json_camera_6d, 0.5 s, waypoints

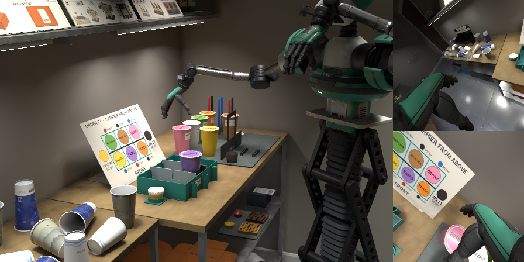R -93 -75 2343, 19 97 18, -92 11 37, 96, tips 15 -17 120, 21 111 122, 4 111 123, -13 112 119, -28 109 99. L 323 -194 1563, 1 96 26, 84 -15 52, 96, tips 15 12 123, 21 -106 124, 4 -106 125, -13 -107 122, -28 -104 102. Base. Camera 754, -1 -97 -26
{"right": {"position": [-0.093, -0.075, 2.343], "rotation": [-0.338, 0.235, -0.911, -0.922, 0.111, 0.371], "gripper": 0.096, "thumb": [0.015, -0.017, 0.120], "index": [0.021, 0.111, 0.122], "middle": [0.004, 0.111, 0.123], "ring": [-0.013, 0.112, 0.119], "little": [-0.028, 0.109, 0.099]}, "left": {"position": [0.323, -0.194, 1.563], "rotation": [-0.536, -0.218, 0.816, 0.844, -0.146, 0.515], "gripper": 0.096, "thumb": [0.015, 0.012, 0.123], "index": [0.021, -0.106, 0.124], "middle": [0.004, -0.106, 0.125], "ring": [-0.013, -0.107, 0.122], "little": [-0.028, -0.104, 0.102]}, "base": [0.000, 0.000, 0.000]}

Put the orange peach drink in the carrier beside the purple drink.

{"right": {"position": [-0.046, -0.124, 2.534], "rotation": [-0.455, 0.230, -0.860, -0.887, -0.034, 0.460], "gripper": 0.096, "thumb": [0.015, -0.017, 0.121], "index": [0.021, 0.111, 0.121], "middle": [0.004, 0.111, 0.123], "ring": [-0.013, 0.112, 0.119], "little": [-0.028, 0.109, 0.099]}, "left": {"position": [0.324, -0.194, 1.563], "rotation": [-0.536, -0.218, 0.816, 0.844, -0.146, 0.516], "gripper": 0.096, "thumb": [0.015, 0.012, 0.123], "index": [0.021, -0.106, 0.124], "middle": [0.004, -0.106, 0.125], "ring": [-0.013, -0.107, 0.122], "little": [-0.028, -0.104, 0.102]}, "base": [0.000, 0.000, 0.001]}
